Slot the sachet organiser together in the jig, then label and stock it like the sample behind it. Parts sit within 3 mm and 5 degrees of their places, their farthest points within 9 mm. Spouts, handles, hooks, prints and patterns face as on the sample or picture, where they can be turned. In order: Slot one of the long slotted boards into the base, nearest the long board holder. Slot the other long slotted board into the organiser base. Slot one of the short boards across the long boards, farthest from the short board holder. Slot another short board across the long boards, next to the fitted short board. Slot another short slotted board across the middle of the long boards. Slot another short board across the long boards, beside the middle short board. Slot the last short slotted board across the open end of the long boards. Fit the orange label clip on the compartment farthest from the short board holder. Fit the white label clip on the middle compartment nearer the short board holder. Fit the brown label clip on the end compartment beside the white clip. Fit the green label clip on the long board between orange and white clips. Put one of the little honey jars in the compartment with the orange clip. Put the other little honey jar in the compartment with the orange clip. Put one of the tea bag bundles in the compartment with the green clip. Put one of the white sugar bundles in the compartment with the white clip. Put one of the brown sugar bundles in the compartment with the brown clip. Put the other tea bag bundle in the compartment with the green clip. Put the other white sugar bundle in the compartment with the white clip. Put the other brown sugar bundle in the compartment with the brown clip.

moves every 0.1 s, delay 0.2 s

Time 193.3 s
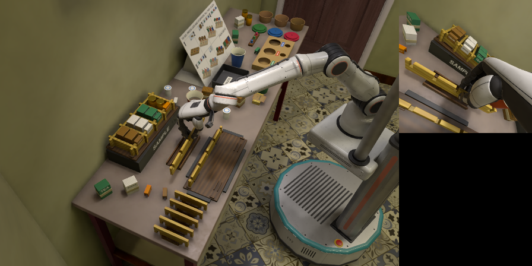C549 R490774488499600500410500543005t521553677i534579679m508580678r486558584l470558576e621692505

R542496481r499501497l500501497
R545509480
R544515480r500502498
R543519481
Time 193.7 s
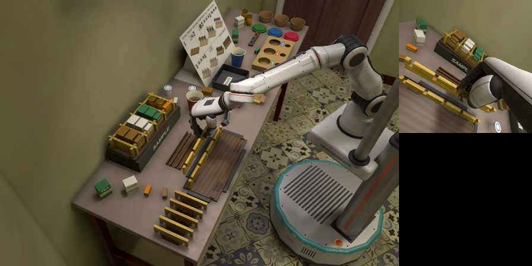C549 R505768481499600500410499543005t521553677i534578679m508580678r486559580l469559573e632682505

R541521481
R538520483
R532518486
R524513490
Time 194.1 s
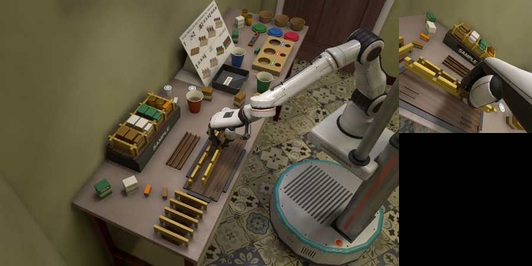C549 R523776472499600500410499543005t521553677i534578678m508580678r486560579l469559572e643676504

R516509493
R509503496
hold
R500499501
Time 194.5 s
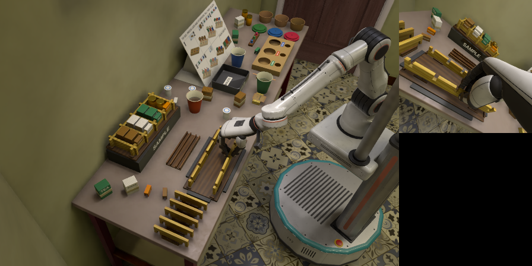C549 R532782468499600500410499543005t521553677i534578678m508580678r486560579l469559572e647674503

hold
hold
hold
R502503500500502502500
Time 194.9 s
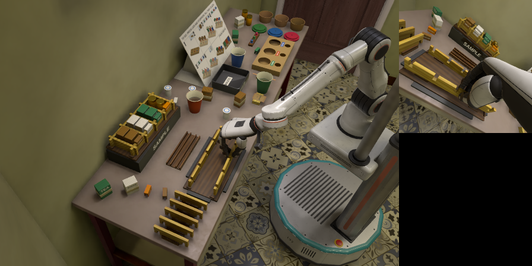C549 R532782468500600500410500543005t521553677i534578678m508580678r486560579l469559572e647674503

R502507500500504503500
R502508500500503503500
R501507500
hold
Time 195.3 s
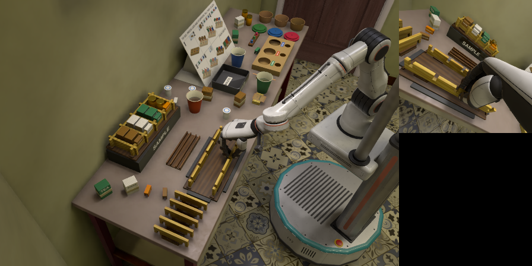C549 R532784468497600500411497546005t521553677i534578678m508580678r486560579l469559572e647674502

hold
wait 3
R501500500
hold
hold
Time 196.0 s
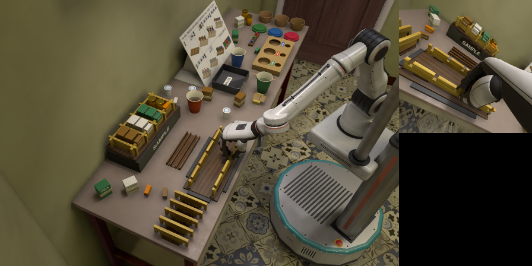C549 R532785468496600500411497546005t521553677i534578678m508580678r486560579l469559572e647674502

R500503500t503523492i497487495m500490495r500501500l500500501
R500506500t504529489i497484494m499487494
R501508501
R501510501501500499500t504529489l501500500
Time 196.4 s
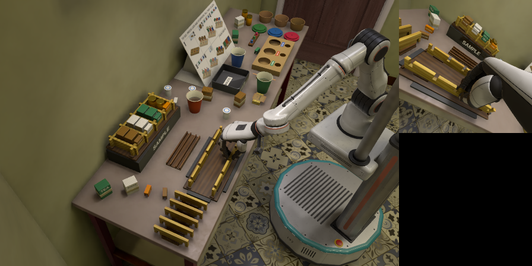C549 R532786468496600500411496546004t520553677i534578678m509579677r486561579l469559572e646674501

R501513500501500499500i496485494
R502516500
R502516501
hold
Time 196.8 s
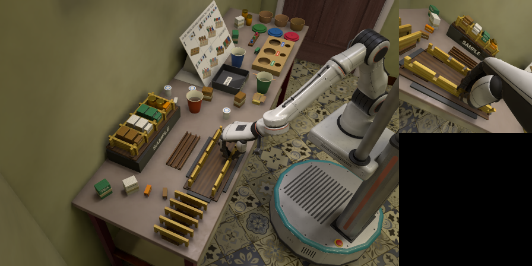C549 R532787468496600501411496546004t520553677i534578678m508579677r486561580l469559573e646675501

hold
R502510501
R501506501
R501503501
R501501501t503523492i497489496m500491496
R501500501t501508498i499496499m500497499
